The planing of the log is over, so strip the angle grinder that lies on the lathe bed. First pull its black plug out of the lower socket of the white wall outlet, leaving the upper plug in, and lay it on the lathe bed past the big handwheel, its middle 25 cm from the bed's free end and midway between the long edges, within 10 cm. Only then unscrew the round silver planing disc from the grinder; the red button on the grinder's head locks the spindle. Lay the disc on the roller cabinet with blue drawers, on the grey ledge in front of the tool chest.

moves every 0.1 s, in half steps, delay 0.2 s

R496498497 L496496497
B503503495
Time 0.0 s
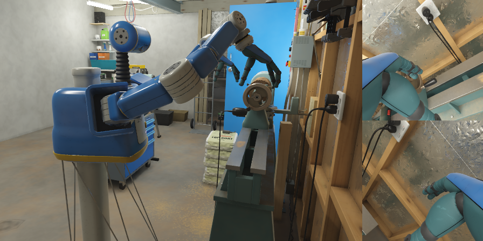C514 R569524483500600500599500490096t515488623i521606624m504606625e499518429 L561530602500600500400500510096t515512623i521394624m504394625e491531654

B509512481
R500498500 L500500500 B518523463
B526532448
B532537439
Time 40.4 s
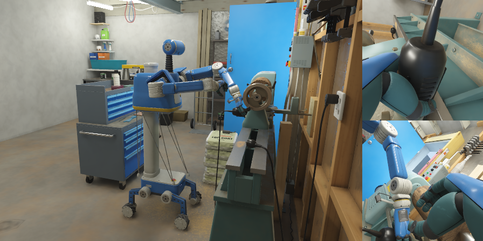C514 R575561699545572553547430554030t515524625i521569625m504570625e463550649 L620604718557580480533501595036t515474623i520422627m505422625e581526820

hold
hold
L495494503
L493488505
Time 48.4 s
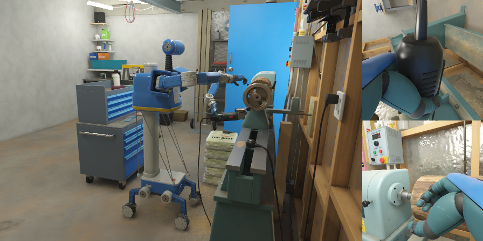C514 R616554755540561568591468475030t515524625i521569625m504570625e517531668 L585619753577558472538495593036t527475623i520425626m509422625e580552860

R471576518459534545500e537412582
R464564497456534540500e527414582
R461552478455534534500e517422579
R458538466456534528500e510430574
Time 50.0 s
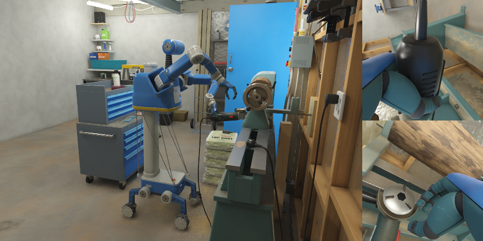C514 R599576746517598498577485438030t515524625i521569625m504570625e525498701 L586619754576558472538495592036t527475623i520425626m509422625e580552860

R503500494
hold
hold
hold
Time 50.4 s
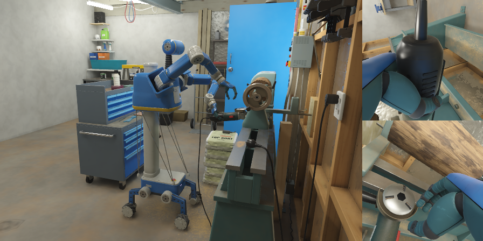C514 R599576746517598498577485438030t515524625i521569625m504570625e525498701 L586619754576558472538495592036t527475623i520425626m509422625e580552860

hold
Rt500491501i501511500m500505500
Rt498471500i501532497m499522500
Rt498455493i500548488m499540494
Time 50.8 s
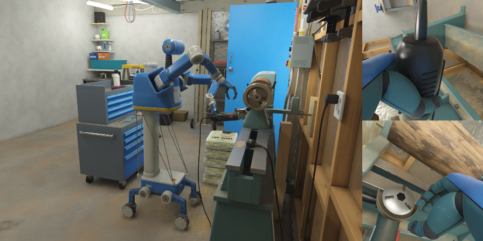C514 R599576746517598498577485438041t515519625i521576626m504573625e525498701 L586619754576558472538495592036t527475623i520425626m509422625e580552860

Rt500451482i499542485m500546488
Rt501467482i500529485m500537485
Ri500514491
Rm500510493
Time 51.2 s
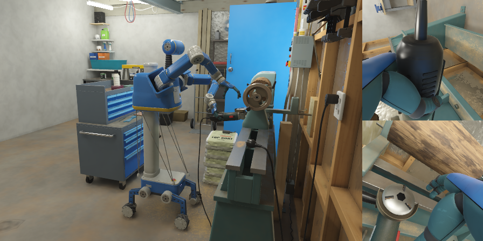C514 R599576746517598498577485438096t515471613i521624612m504621615e525498701 L586619754576558472538495592036t527475623i520425626m509422625e580552860

Rt500498497
R503500496502502500500t501501501i500499501m500499501
R508506497502508500500t500505504i500496503m500496503
R519512497504514499500t500504504i500494505m500494505
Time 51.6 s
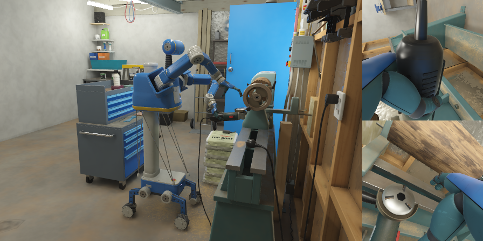C514 R599576746517598498577485438096t515464607i521629608m504630609e525498701 L586619754576558472538495592036t527475623i520425626m509422625e580552860

R533522496505524495500t500504503i500498501m500499500
R543530496507532493500t500508505i500494503m500496501
R549536495509538491500t500501501i500496503m500496503
R551536495509538491500t500501502
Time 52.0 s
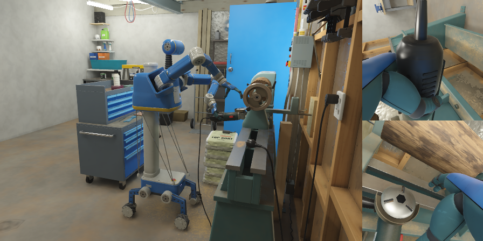C514 R604580745520598498567485427096t515470612i521624611m504625612e530502705 L586619754576558472538495593036t527475623i520425626m509422625e580552860

R549536493509538491500t500500501i500498503m500497504
R545536492507536491500t500502502e535542541
R537534493507532491500i500498501m500499501e529538536
R531532492505528493500t500510504i500492503m500495501e524536532
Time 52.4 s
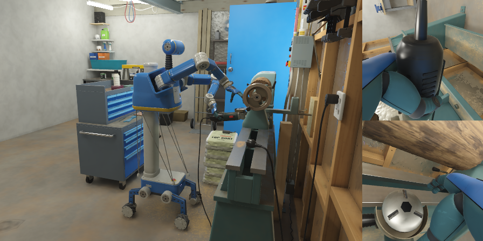C514 R614587744525597499545487412096t515472614i521620615m504621617e537510712 L586619754576558472538495592036t527475623i520425626m509422625e580552860

R525530491505524495500t500501500i501500500m501500500
R519530491505520497500i500502499m500501500
R513526492503514496500
R509526493t500501501i500497503m500495503
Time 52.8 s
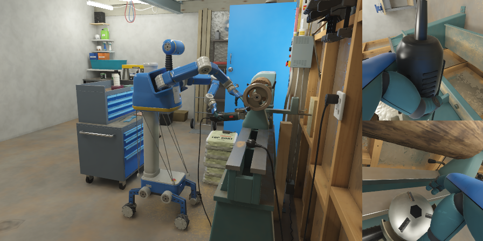C514 R620594743529596497528489405096t515475615i521619616m504620617e542517717 L586619754576558472538495592036t527475623i520425626m509422625e580552860

R507520495t500504503i500496503
R503518496i500495504m500495504
Rt500503502i500494504m500496503
R500504498i500494504m500495503
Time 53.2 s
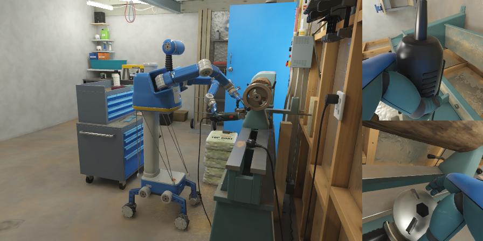C514 R621598742529596497526489404096t515478617i521615619m504615620e543520718 L586619754576558472538495592036t527475623i520425626m509422625e580552860

Rt500503501i500492504m500494503
Rt500503502i500491504m500495503
Ri500496501m500495502
Rt501504503m500495501
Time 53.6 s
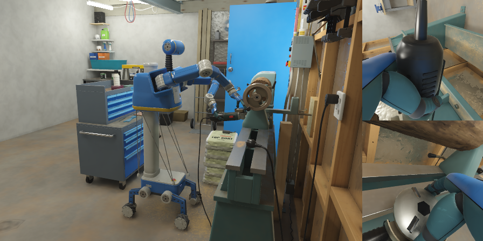C514 R621598742530595496526488404096t515481619i521610623m504609624e543521718 L586619754576558472538495592036t527475623i520425626m509422625e580552860

Rt501505503m500495501
Rt501501500m500494500
Rm500495500
Rt500502500i500497501m500501500
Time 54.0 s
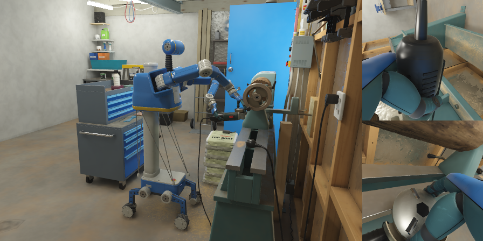C514 R621598742530595496526488404096t515482621i521609623m504602625e543520718 L586619754576558472538495592036t527475623i520425626m509422625e580552860

Rt500518506i499489504m500498501
Rt500535507i499478506m500491501
Rt501552504i499467506m500483500
Rt502555502i499464505m500483500
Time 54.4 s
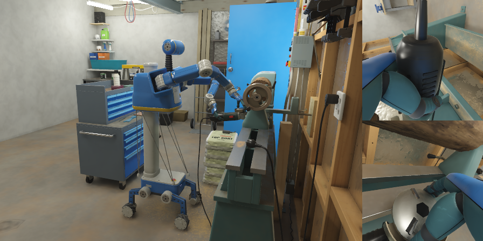C514 R621598742530595496526488404096t515484621i522608623m504601626e543520718 L586619754576558472538495592036t527475623i520425626m509422625e580553860

Ri498463506m500482500
Rt503554502
hold
Rm501483500
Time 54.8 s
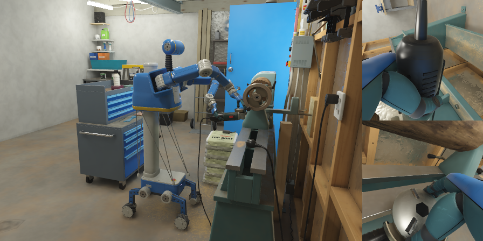C514 R621597742530595497526488404096t514485622i522608623m503600626e543520718 L586619754576558472538495592036t527475623i520425626m509422625e580553860

Rt503555502i498464505
Ri498464505
Ri498464505
hold
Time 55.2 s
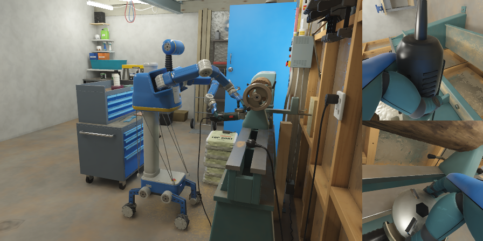C514 R621597742530595497526488404096t514484622i522607623m504600626e543520717 L586619754576558472538495592036t527475623i520425626m509422625e580553860

hold
hold
hold
hold
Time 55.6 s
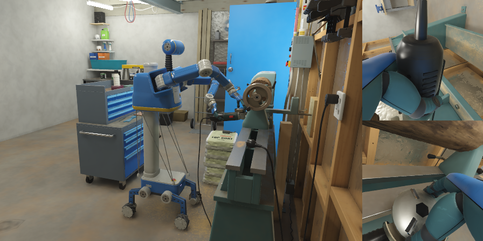C514 R621597742530595497526488404096t514484622i522607623m504600626e543520717 L586619754576558472538495592036t527475623i520425626m509422625e580553860

hold
R502506498499496504500
R502508498497488506500
R502510498495476507500t503555502i498464505
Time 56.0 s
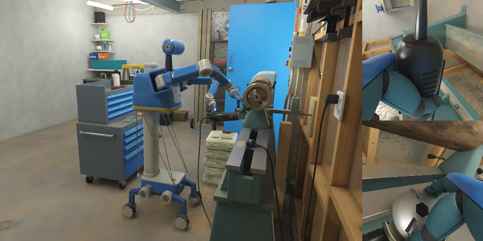C514 R621597742530595497527488404096t515484622i522607623m504600626e543520717 L586619754576558472538495592036t527475623i520425626m509422625e580553860

R502512500495466509500
R502512500492460511500t497555501m502485499e493490481
R504512501492458511500t491555501m504486499e492488483
R506512503490454513500t485555501i503463505
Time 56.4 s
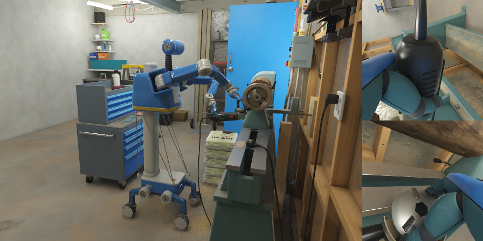C514 R620598741526596498543486411096t527485622i517608623m501598626e542519715 L585619753576558472537495593036t528475623i520425626m509422625e580552860

R506512503490450513500t478554501
R506512503488448513500t474554501i506463506m506487500
R504512503488448513500t470554500i507463506
R502514502486448514500t466555499m506487499
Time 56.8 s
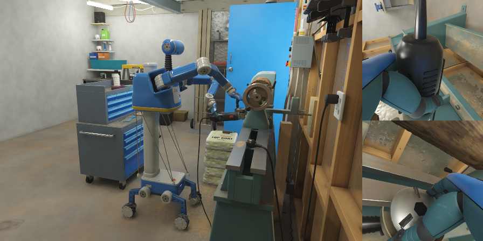C514 R620597742521598498565485425096t534486622i516606624m501598626e540516711 L585619752576558473537495593036t529474623i520424626m509422625e580553859

R494514497484448514500t487554502i502466505m502485499
R484514488482452512500t493551500i497470503e489490476
R482510481483456506500t502541496i497479498m496481498
R489506474485462506500t502553476i498458481m497454491
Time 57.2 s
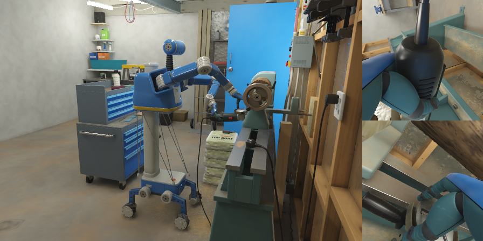C514 R621598745515599496584485448054t519517627i522577629m508594626e538515707 L586620755576558471539494592037t520473623i522423626m512419625e580552860

R496506473485466506500t501552473i498461481m497452491
R497506475487474504500
R493504481490482503500t493543476i500466484
R492504483494492501500t492542477i500467485m497479492
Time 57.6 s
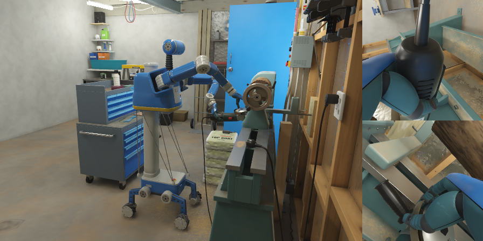C514 R621599743513599491595485471022t531530624i520568626m507567625e537514704 L585620753577558473539491592037t520473623i522423626m512419625e581551858

Rt490530483
Rt492505499i500472487m499485494
Rt492503501i501472487m500485494
Rt493504500i501471487m500485494
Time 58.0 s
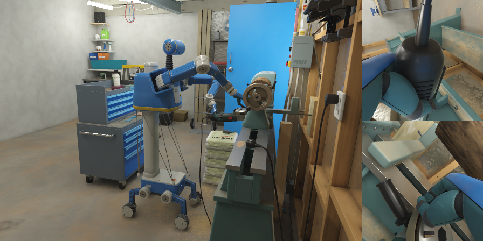C514 R622598742513599489596484476000t528563609i519561624m505558624e536513704 L585620753577558473539491592037t519473623i522422626m512418625e581551858

Rt493506498i500471486m500484493
Ri500470486m500483493
Rt493507496
R483510494i500469485m500483492
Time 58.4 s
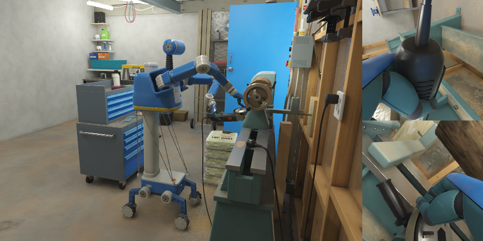C514 R622598742514598489596484476000t529564610i520560625m505557625e536513703 L585620753577558473539491591037t519473623i522422626m512418625e581551858

Rt492508496m500482492
hold
Rt492508495i500469484
Rt493509495
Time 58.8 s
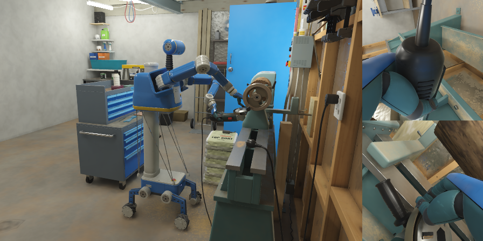C514 R622598742514598489596484476000t528564611i519559625m502555625e536513703 L585620753577558472540491591037t518473623i522422626m512418625e581551859

Rt493510494i500470485m504485492
hold
Rt492511493
Rm502488493
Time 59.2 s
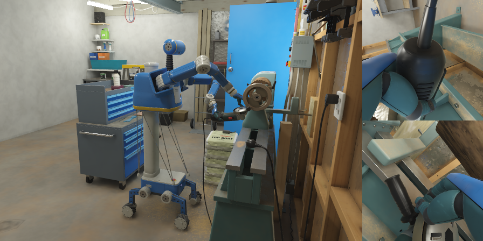C514 R622599741513599489596485476000t530563612i520556624m503550623e536514703 L587620753577557472540491591037t516472623i522422626m512418625e580551859

Ri499471485
hold
hold
hold
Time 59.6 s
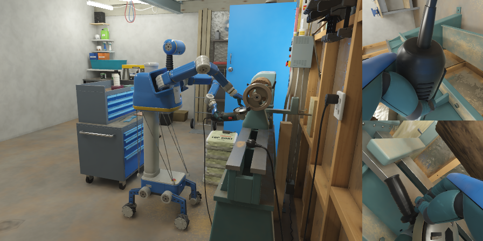C514 R622599741513599489596485475000t530563612i520556624m504550623e536514703 L587620753577557472540491591037t516472623i522422626m512418625e580551859

hold
hold
Rt494510493m501489494
R486500502t492502499i500478490m501494496
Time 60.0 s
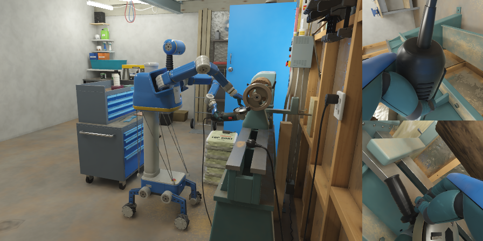C514 R622599741513599489596485475000t530563612i520556624m504549623e536514703 L587620753577557472540491591037t516472623i522422626m512418625e580551859

R487500504t488481509i501496498m499507501
R489500507t487470512i501504501m499511502
R489500505t487458512i501516501m499518502
R494500501t486463510i502509501m500511501
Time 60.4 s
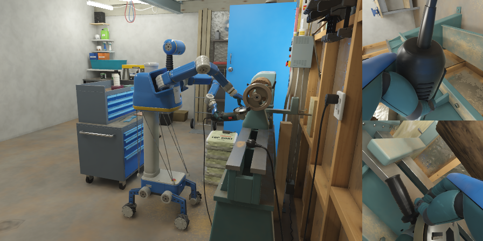C514 R621599742512599489596485475000t529556615i520558624m504555624e537514704 L587619753577557472540491591037t516472623i522422626m512418625e580551859

R499502496t484461502i501515500m500516501
R502500498t487471497m500512500
R504498503t490479496m500509500
R503496505t494490497
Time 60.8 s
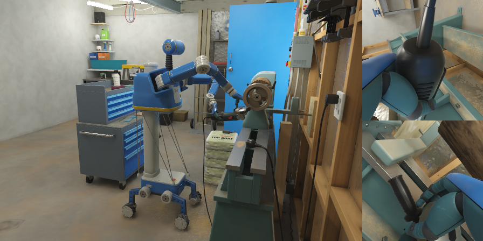C514 R621600743513599489596485475051t513508624i522575625m504574625e537514704 L586619753577557471540492591037t516472623i522422626m511418625e580551860

R505494509t497499499
R505494509t504511502
R505492511t507516503
R501488510t507514502e500494512
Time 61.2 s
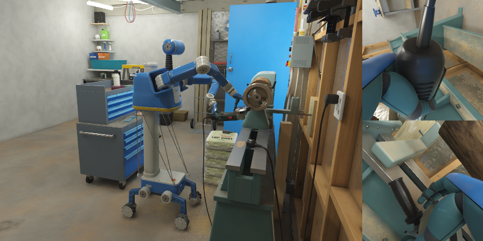C514 R622599744513599489596485475060t508502622i522577625m504577625e538515705 L586619753577557471540492591037t516472623i522422626m511418625e580551860

R494480511t504509501e497486510
R488470511e492480503
R483464508e488478498
R483462508
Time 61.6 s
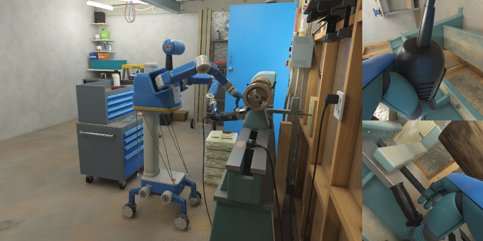C514 R621596746513599489596485475046t515516625i522577625m504577625e537512707 L586619753577557471540492591037t516472623i522422626m512418625e580551860

R485468506
R487476504
R494486501
hold
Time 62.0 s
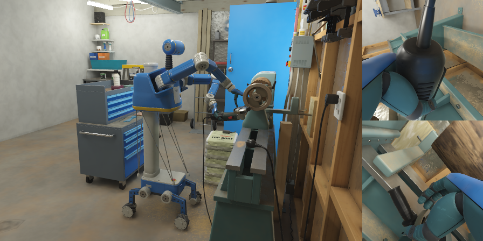C514 R619590747513599489596485475046t515517625i522577625m504577625e534508706 L586619753577557471540492591037t516472623i522422626m511418625e580551860

R500498500
hold
hold
hold
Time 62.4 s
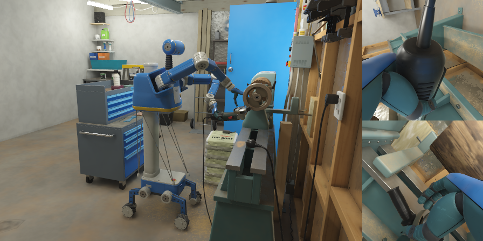C514 R618589748513599489596485475046t515517625i522577625m504577625e534508706 L586619753577557471540492591037t516472623i522422626m511418625e580551860

hold
R498498502
hold
hold
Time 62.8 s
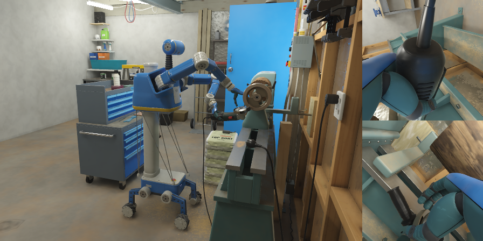C514 R618590748513599489596485475046t515517625i522577625m504577625e534508706 L586619753577557471540492591037t516472623i522422626m511418625e580551860

hold
R496496497t500505500i500495500m500494500 L520486501
R490492497t500504500m500495500 L516486502
R485488494500498500500t500504500i500495500m500495500 L509488505
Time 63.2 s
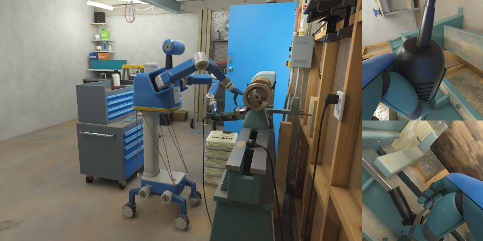C514 R618589748513599489596485475043t515518625i522576625m504576625e534508706 L586619753577557471540492591037t516472623i522422626m511418625e580551860

R479484493500496498500t500505500i500496500m500495500 L503488508
R477482489499492492500i500496500 L494490511
R478482487498488486500t500505500i500496500m500495500 L486490514490486497500
R482488483497482479500t500505500i500496500m500495500 L484490514490486497500
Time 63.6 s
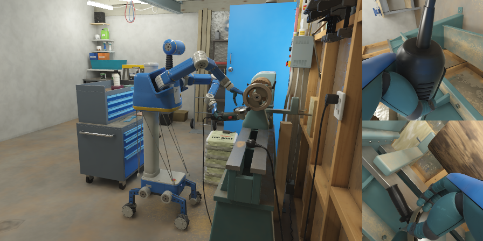C514 R615588746515598490596483478031t515523625i521570625m504569625e531505703 L586619754577557472539492592037t517473623i521422626m511418625e580552861

R484492482497478477500t500505500i500496500m500495500e479498461 L484488510488484498500
R487494480497476475500t500505500i500496500m500495500 L487486504486484498500
R487492478498474473500t500505500i500496500m500495500 L488486500486484498500
R485492480498474473500t500505500i500496500m500495500 L490486501486484498500
